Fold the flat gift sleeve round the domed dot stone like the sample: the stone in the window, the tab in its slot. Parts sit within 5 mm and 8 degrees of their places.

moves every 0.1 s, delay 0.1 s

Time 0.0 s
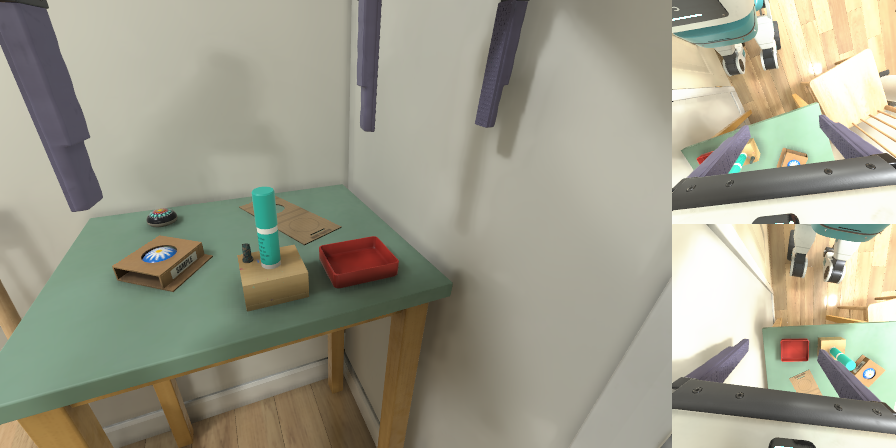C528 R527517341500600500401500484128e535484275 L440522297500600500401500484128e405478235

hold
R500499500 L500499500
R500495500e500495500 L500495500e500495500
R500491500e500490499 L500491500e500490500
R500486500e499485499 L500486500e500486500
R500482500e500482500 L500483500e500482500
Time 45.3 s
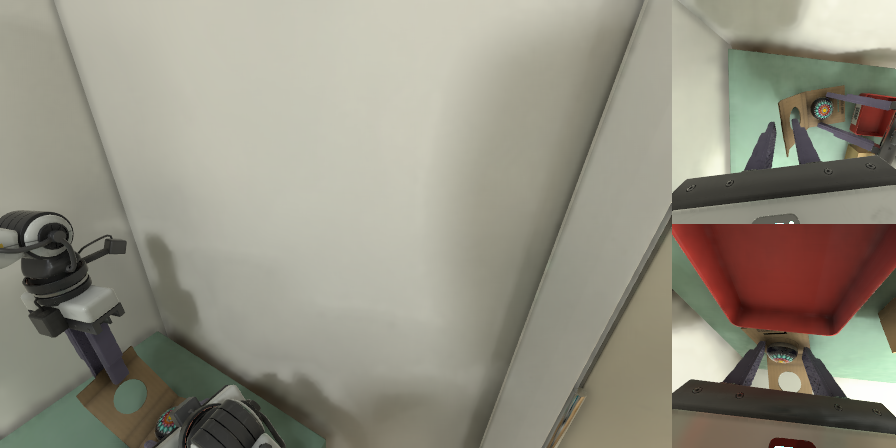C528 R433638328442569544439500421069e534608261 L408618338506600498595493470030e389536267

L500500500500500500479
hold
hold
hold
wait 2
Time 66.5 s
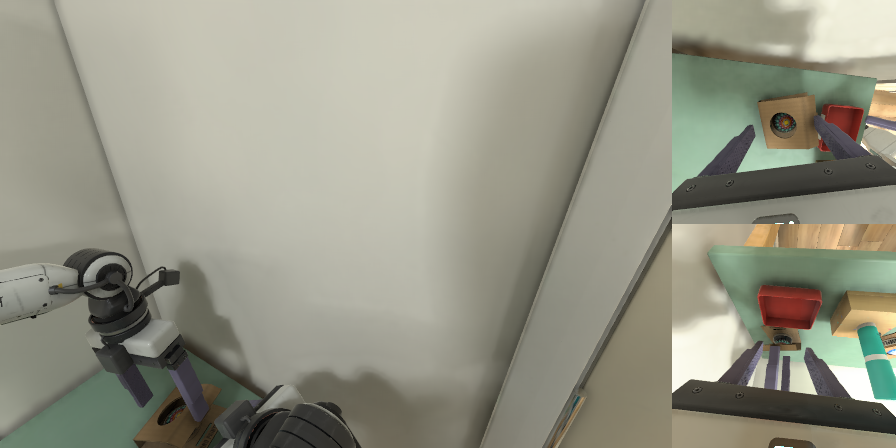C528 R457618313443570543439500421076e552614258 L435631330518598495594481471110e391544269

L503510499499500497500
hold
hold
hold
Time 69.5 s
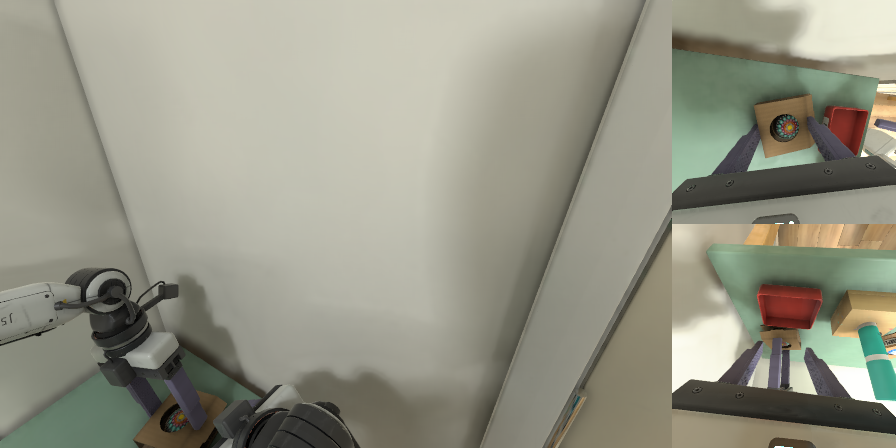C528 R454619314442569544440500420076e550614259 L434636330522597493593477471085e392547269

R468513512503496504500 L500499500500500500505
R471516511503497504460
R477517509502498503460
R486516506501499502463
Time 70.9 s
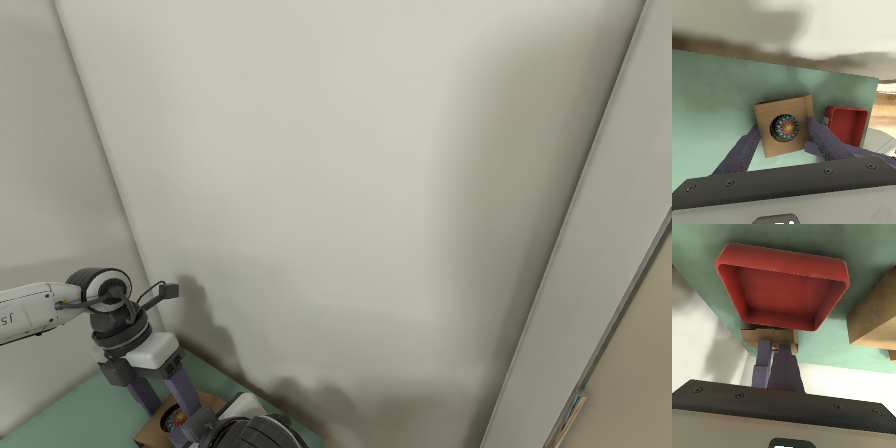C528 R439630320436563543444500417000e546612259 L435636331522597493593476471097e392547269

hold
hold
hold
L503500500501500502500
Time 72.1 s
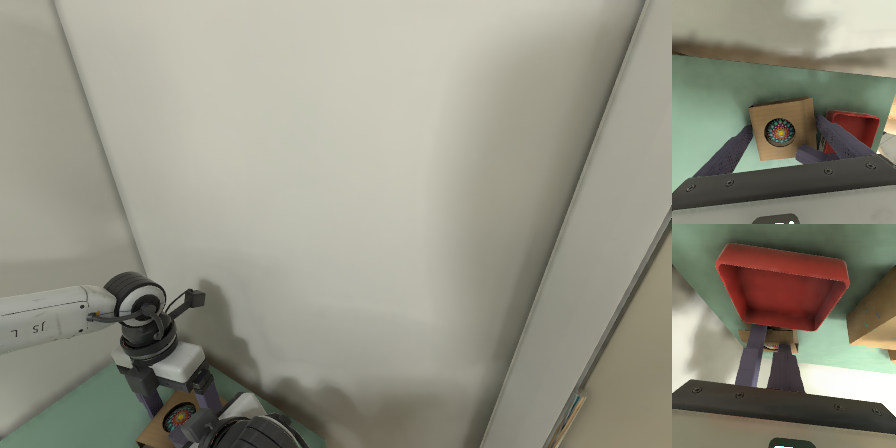C528 R439630320436563543444500417000e546613259 L438639330503600499595496470118e396544273

L500502500
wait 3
L500500500500500500497
hold
L500501500
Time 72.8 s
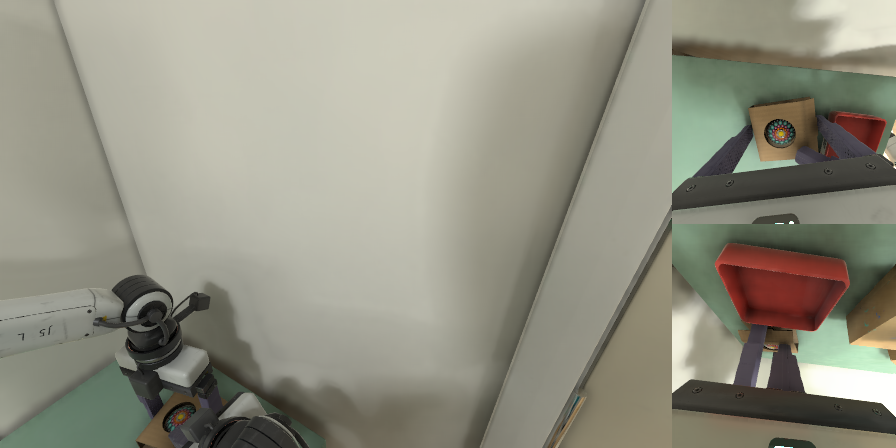C528 R439630320436563543444500417000e546613259 L438639330502600500595498470118e396543273

hold
L500500500499500500497
hold
L500500500500500500497
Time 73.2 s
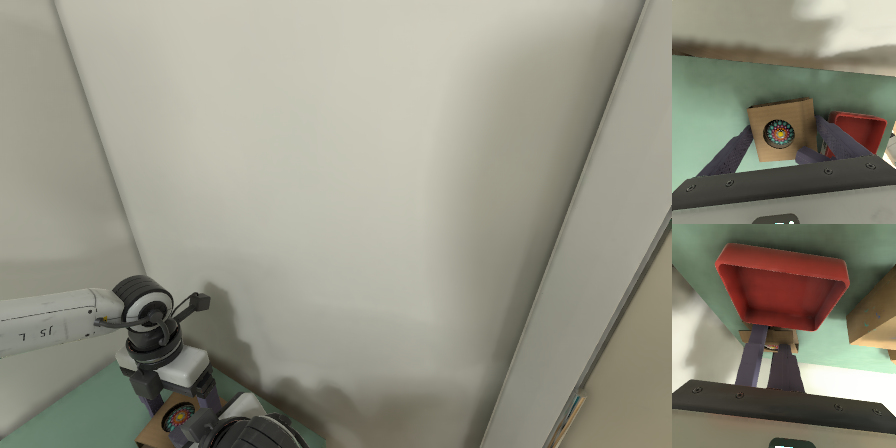C528 R439630320436563543444500417000e546613259 L438639330502600499595498470112e397544273

hold
L499500500500500500497
L498501500
L497501501500500500497
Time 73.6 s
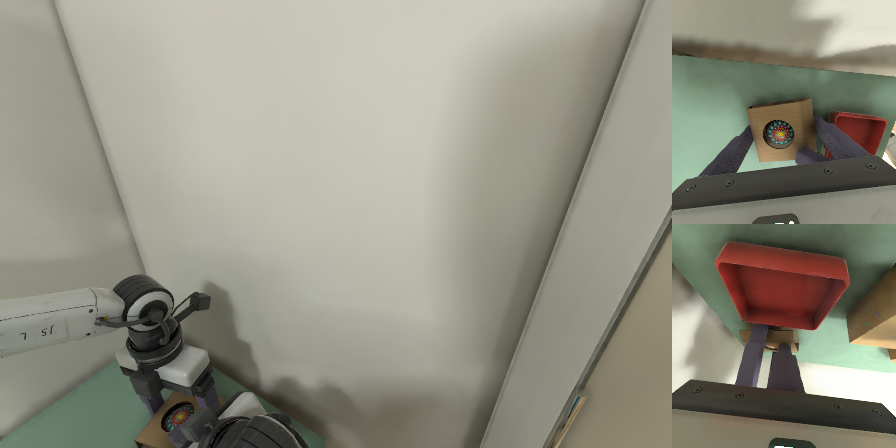C528 R439630320436563544444500417000e546612259 L437639330501600499595498470108e397544273

L496501501
L496500501500500500497
L496500501
L497500501500500500497
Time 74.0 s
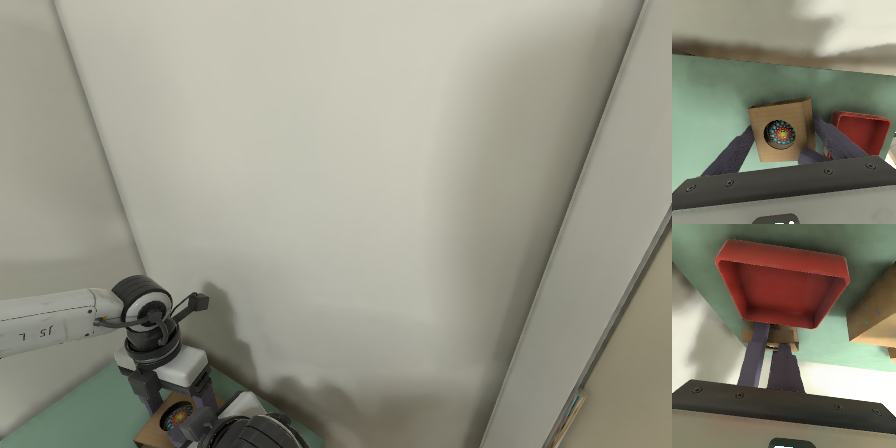C528 R439629320435563544444500417000e546613259 L436639331501600500595499470104e396544273

hold
L500499500500500499497
hold
L500499500499500499497
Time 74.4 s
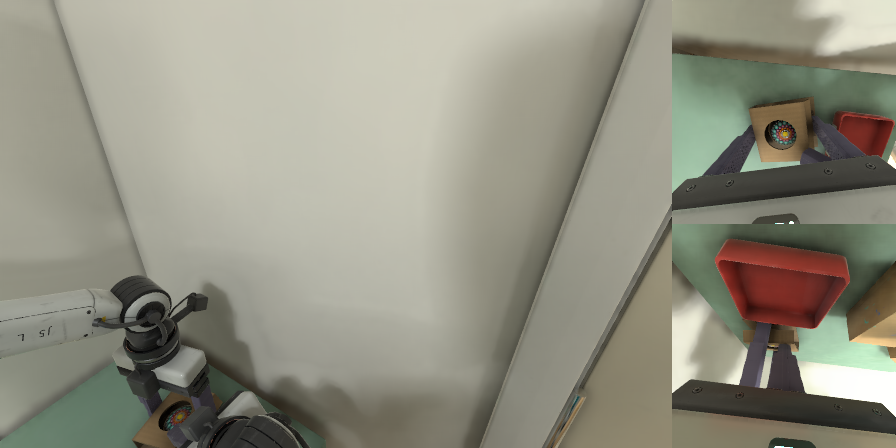C528 R439629320435563544444500417000e546612259 L436640331500600500595500470101e396544273

hold
L500499500500501500497
hold
L500499500500500499497
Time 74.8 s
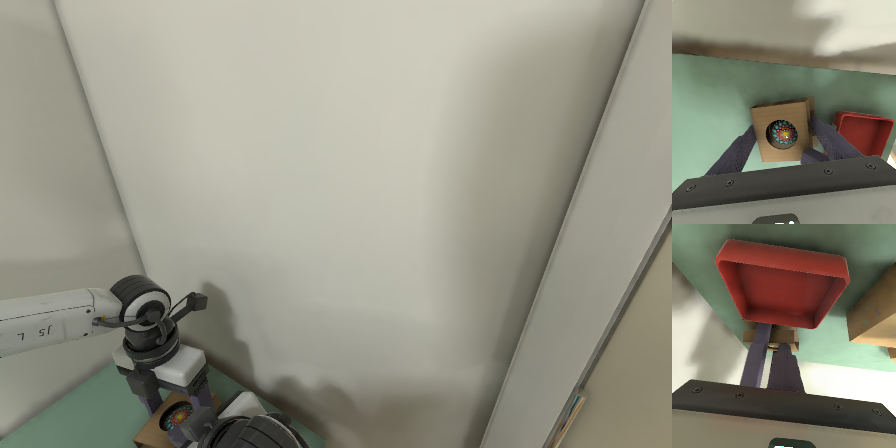C528 R439629320436563544444500417000e546612259 L436640331500600500595500470097e396544273

hold
L501499500500500499497
hold
L501500500499500500497
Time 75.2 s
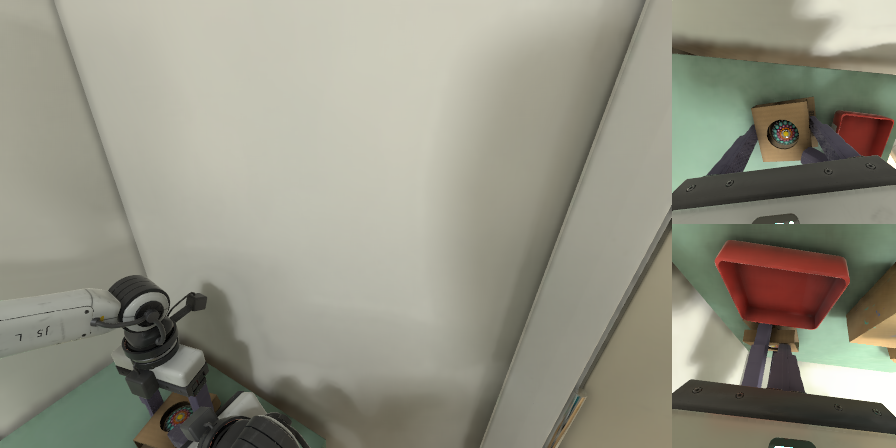C528 R439629320436563544444500417000e546612259 L436639331501600500595499470093e396544273

L500500500
L500500500500500500497
hold
L500500500500500499497
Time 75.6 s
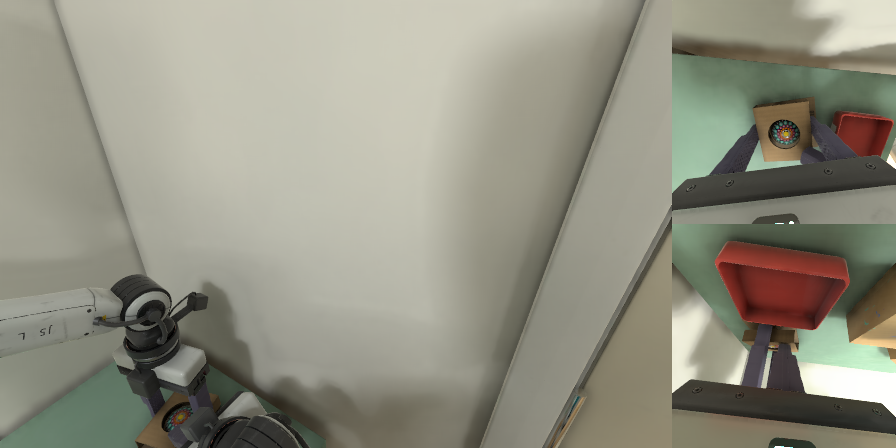C528 R439630320436563544444500417000e546613259 L436639331500600500595500470089e397544273

hold
hold
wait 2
R500504500
R500506500
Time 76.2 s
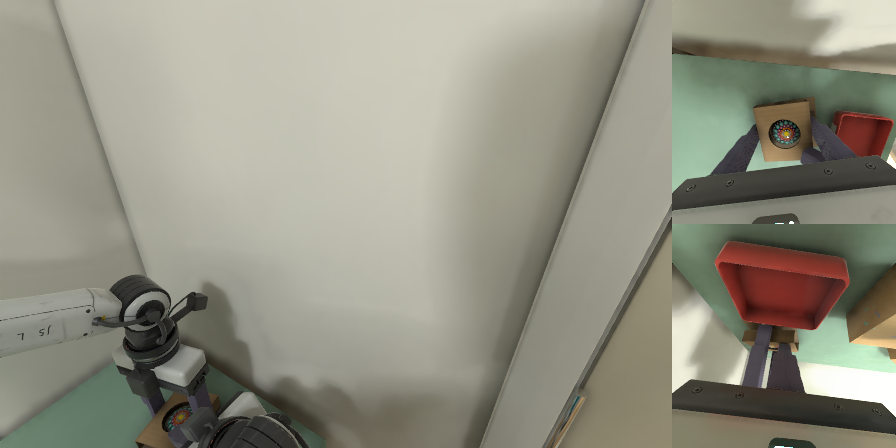C528 R439630321436563544444500417000e546613259 L436639331500600500595500470088e396544273

R501507499
R502509499
R502511500
R501511500 L500499500500500499496
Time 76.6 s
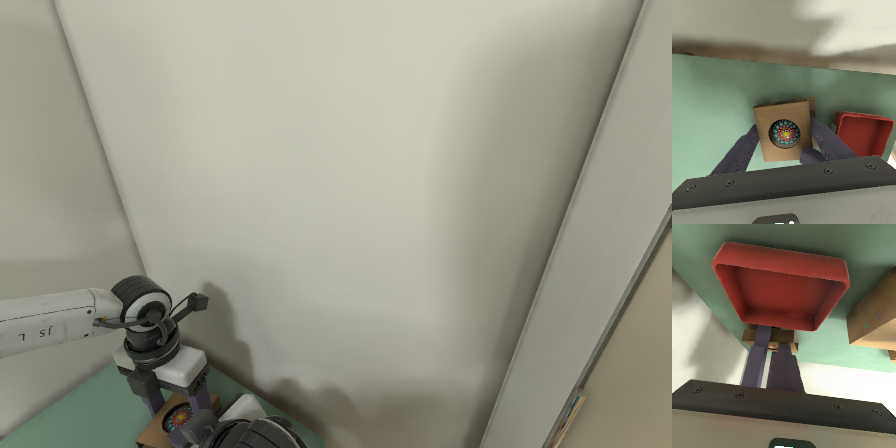C528 R439631321435562544444500417000e546613259 L436640331500600500595500470088e396544273

R501511500 L500499500499500499509
R501511499
R502510499
hold
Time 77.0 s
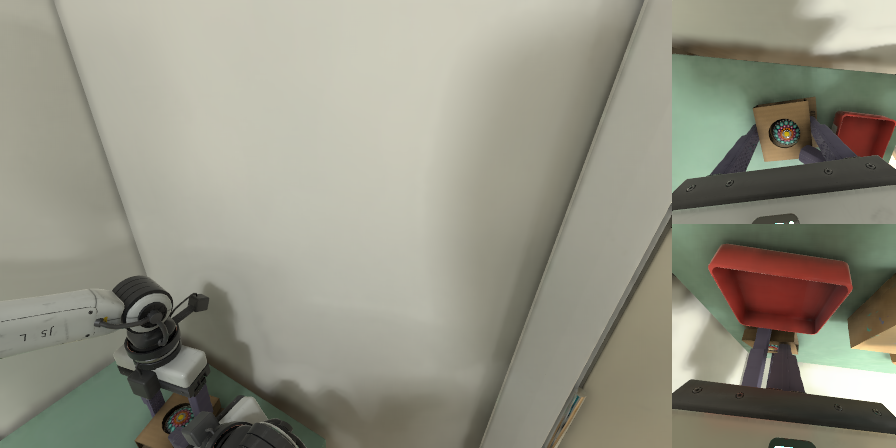C528 R439632321435562544444500417000e546613258 L435640331500600500595500470088e397544273

hold
L501499499500500499500
hold
hold
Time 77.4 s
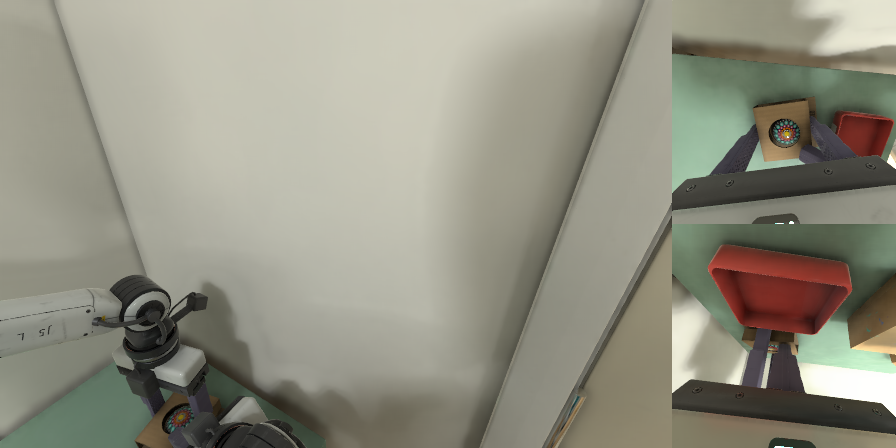C528 R439631321435562544444500417000e546613258 L435639331501600500595499470088e396544273

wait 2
R502507499 L500500500500500500510
R503505499 L500500500500500500503
hold
R502504501
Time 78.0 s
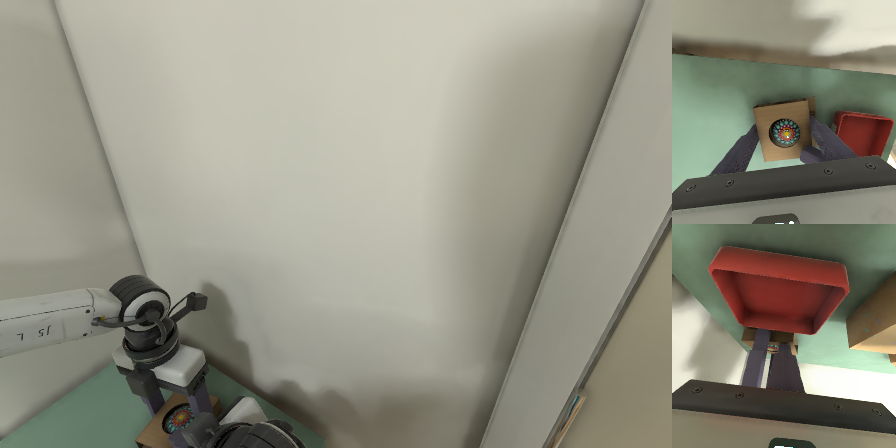C528 R439631320435562544444500417000e546613258 L436639331501600500595499470096e396544273

hold
L500500500500500500497
hold
hold
hold
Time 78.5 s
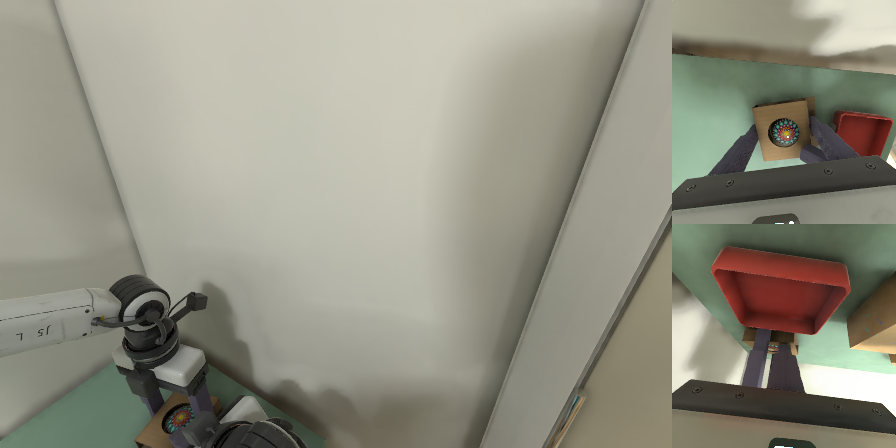C528 R439631320435563544444500417000e546613259 L436639331501600500595499470091e396544273

L500500500500500500497
hold
hold
L499501500
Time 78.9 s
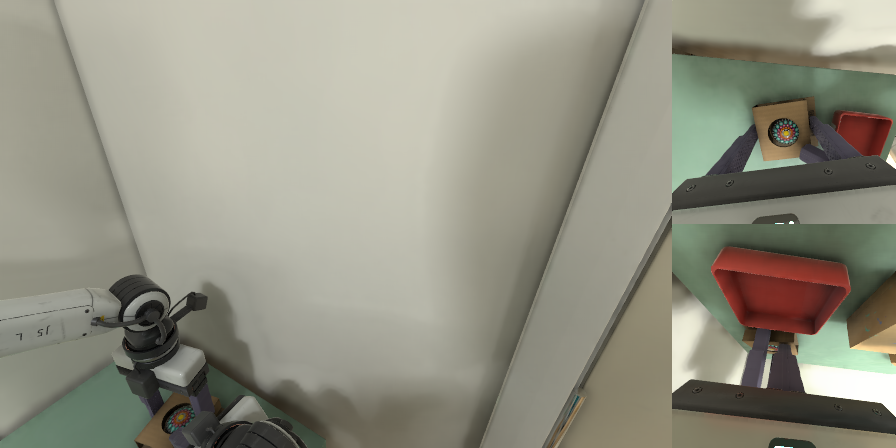C528 R439631320435563544444500417000e546613259 L436639331501600500595499470095e396544273

R501503500 L498501501
R501502500
hold
R500500500
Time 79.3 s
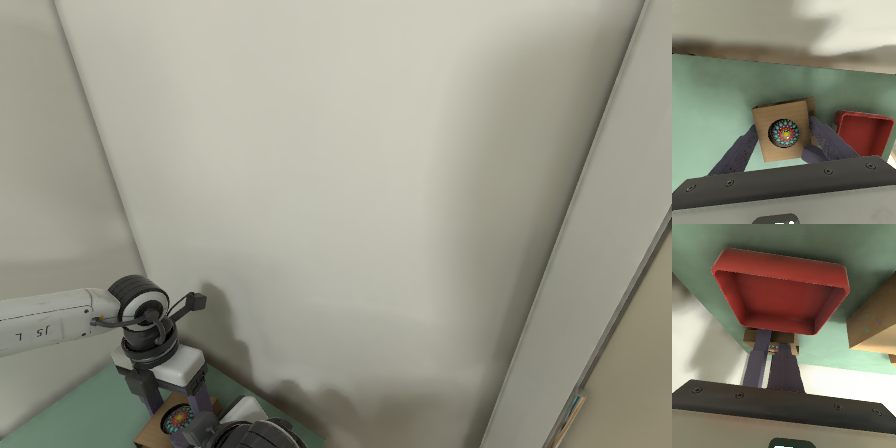C528 R439632320436563544444500417000e546613259 L435639331501600500595499470092e396544273

R500499500
hold
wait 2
R500501500
R500502500
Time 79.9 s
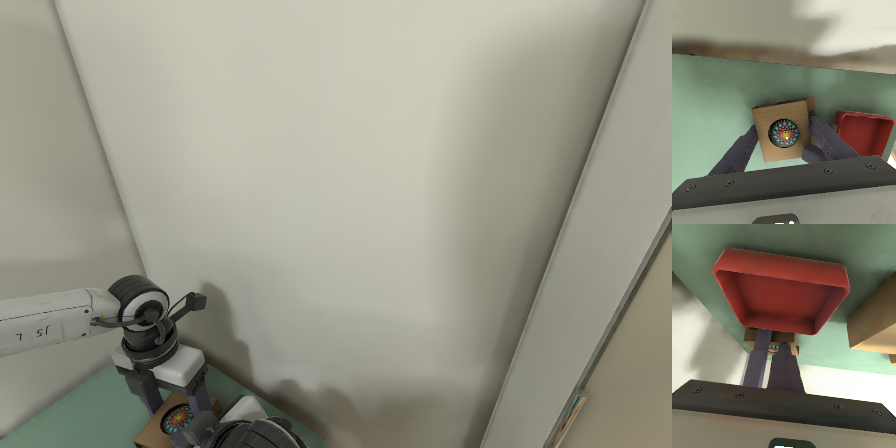C528 R439632320436563543444500417000e546613259 L435639331501600500595499470092e396544273

R500503500
hold
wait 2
L500500500500500500497
hold
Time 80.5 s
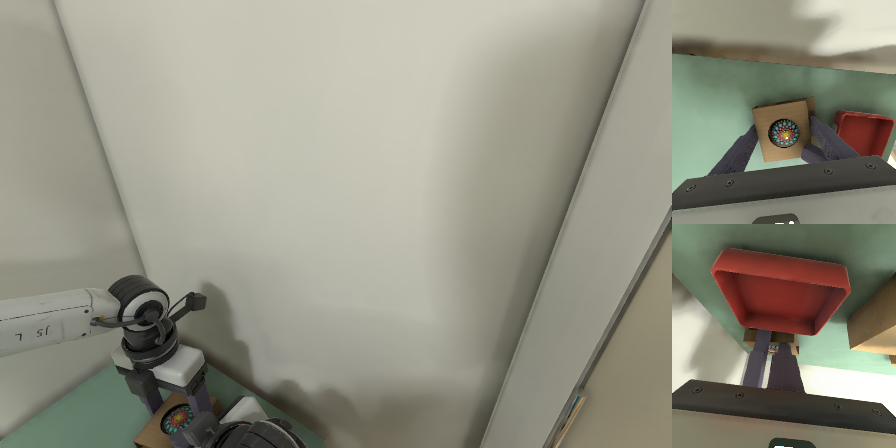C528 R439632320436563544444500417000e546613259 L435639331501600500595499470091e396544273

R501501500 L501500500
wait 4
R501502500
hold
R501503499
R501504499
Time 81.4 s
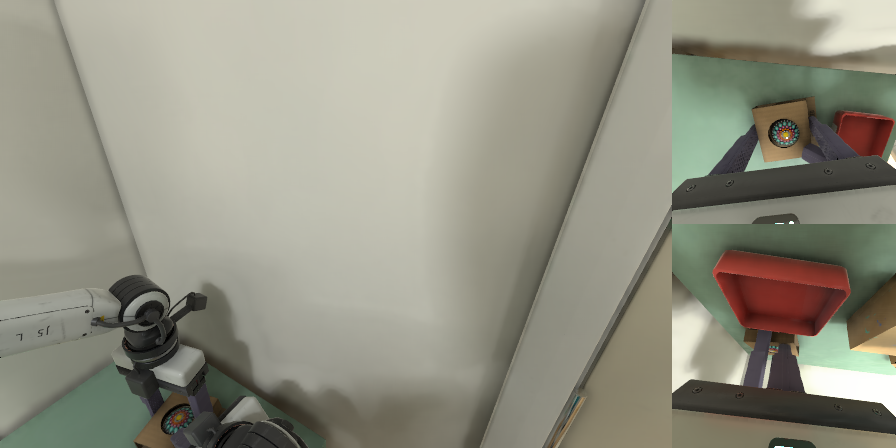C528 R440632320436563544444500417000e547613258 L435639331500600500595500470091e396544273

hold
R501505500
hold
hold
R502493498 L500500500500500499515
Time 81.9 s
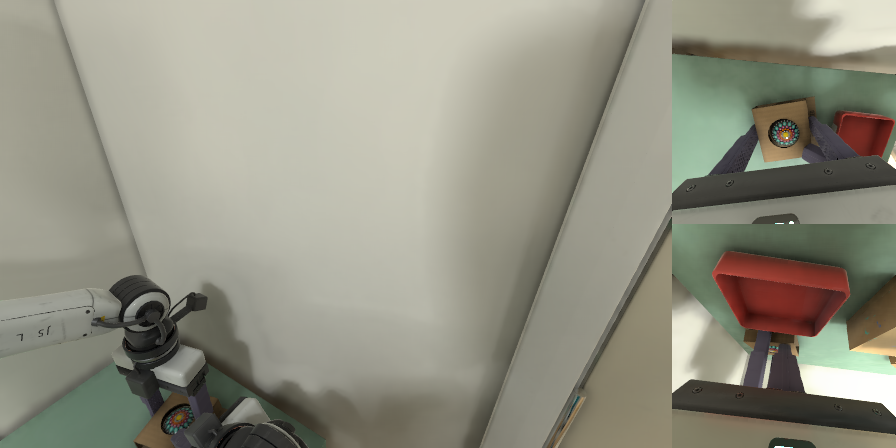C528 R440632320435562544444500417000e547613258 L435639331500600500595500470091e396544273

R506481495499500499510
R515473489500500500507 L500499500500500500500
R528474482500500499540
R534476478500500500540
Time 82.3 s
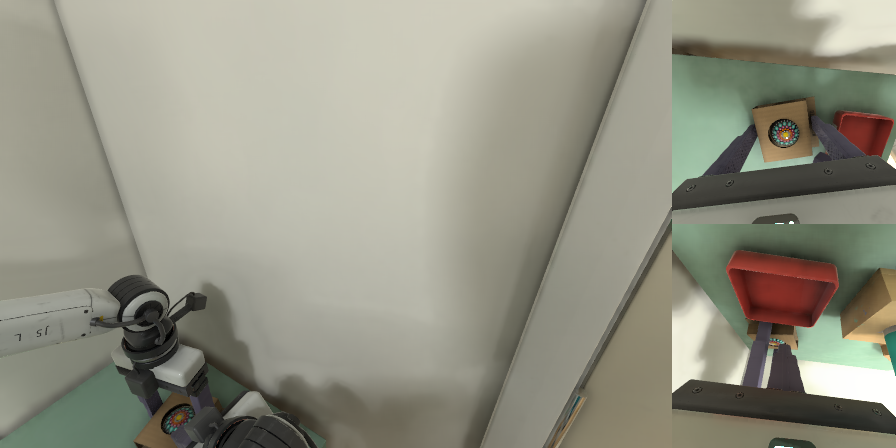C528 R445624316436563543444500417008e551614258 L435639331501600500595500470106e396544273

R533479477500500500540 L500498500
R527484481500500500540 L500487500
R519488487500500500540 L500474500
R510494493500500500540 L500463500e496479496
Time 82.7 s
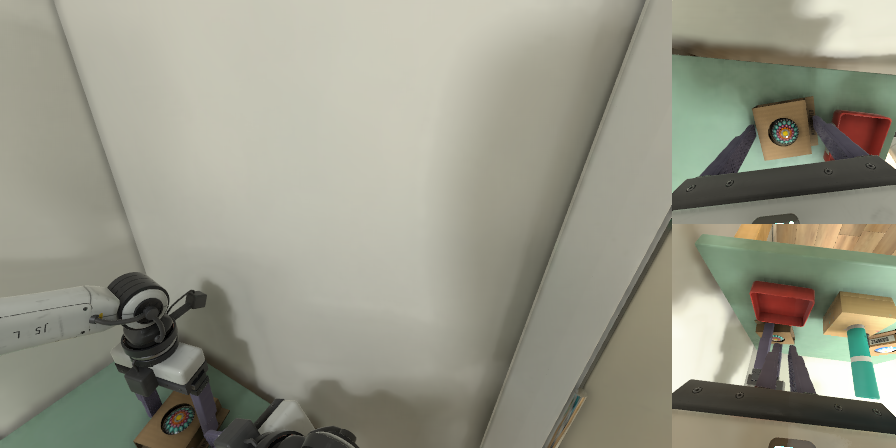C528 R458616308436563544444500417038e559616254 L435635331501600500595500470106e395541272

R503498498500500500531 L500459500e497477496
L500464499
L500473499
L500485500
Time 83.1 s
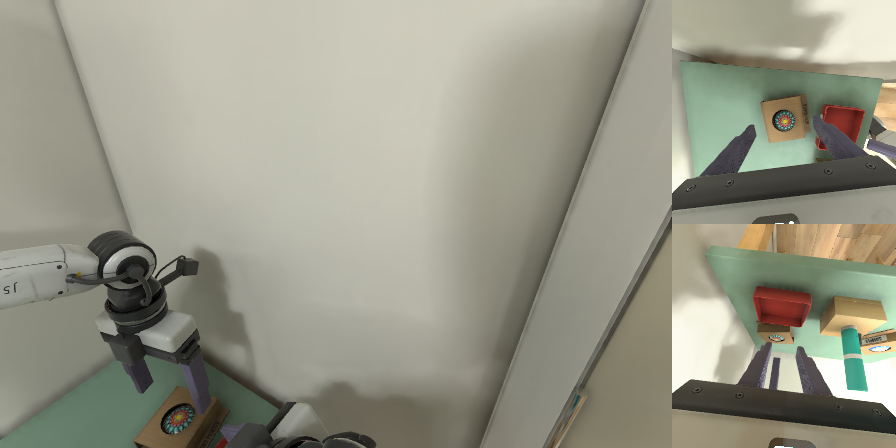C528 R460614306436563544444500417062e559616254 L436619331501600501595500470106e394532270

hold
hold
hold
hold
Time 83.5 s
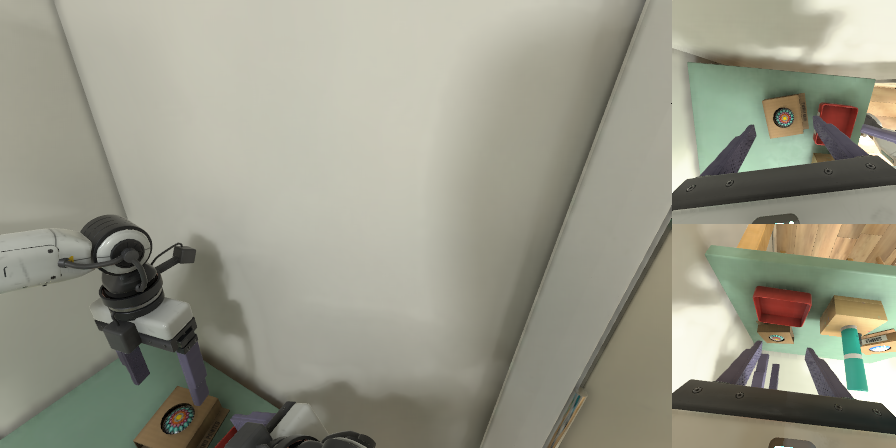C528 R460614306436563544444500417080e559616254 L435616331501600500595500470106e394532270

hold
hold
hold
hold
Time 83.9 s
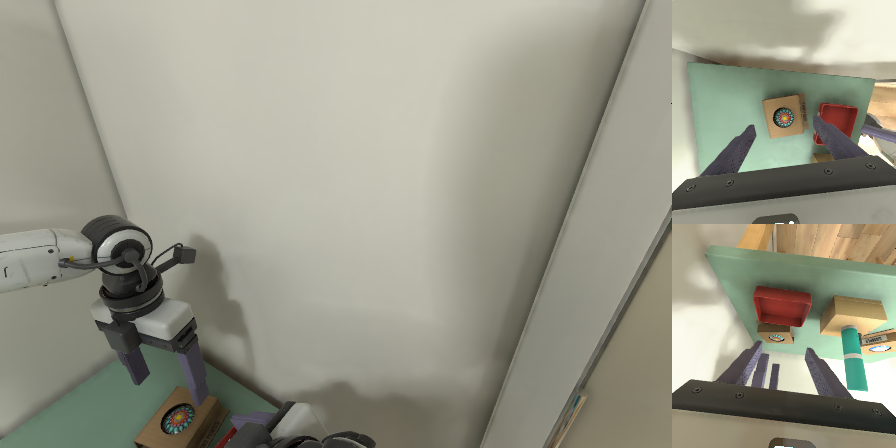C528 R460614307436563544444500417080e559616254 L436617331501600500595500470106e394532270

hold
hold
hold
hold
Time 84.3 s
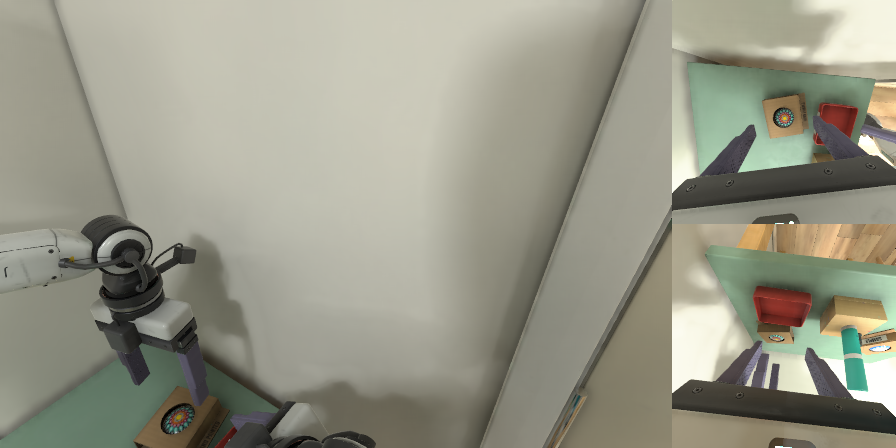C528 R460614307436563544444500417080e559616254 L436617331501600500595500470106e394532270

done
